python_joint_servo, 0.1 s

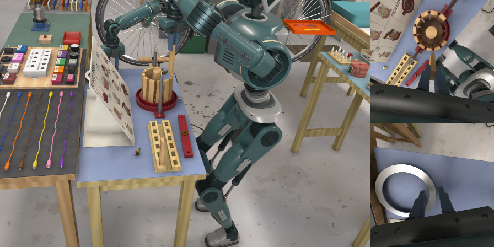R joints 93 42 -114 66 -79 71 -87, 564 -341 44, 0 0 -100, -95 -32 0, 28. L joints 124 8 -96 100 124 -85 22, 333 -45 292, 0 0 -100, -91 -40 0, 11. Torso joints 388. Base. Camera 598 1236 872, -22 -78 -59, -98 20 9
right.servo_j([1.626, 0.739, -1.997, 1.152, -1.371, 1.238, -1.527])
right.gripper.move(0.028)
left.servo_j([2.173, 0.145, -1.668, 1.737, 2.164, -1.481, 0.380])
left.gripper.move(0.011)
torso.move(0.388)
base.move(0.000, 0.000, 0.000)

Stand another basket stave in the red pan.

left.servo_j([2.183, -0.023, -1.659, 1.577, 2.187, -1.481, 0.446])
left.gripper.move(0.000)
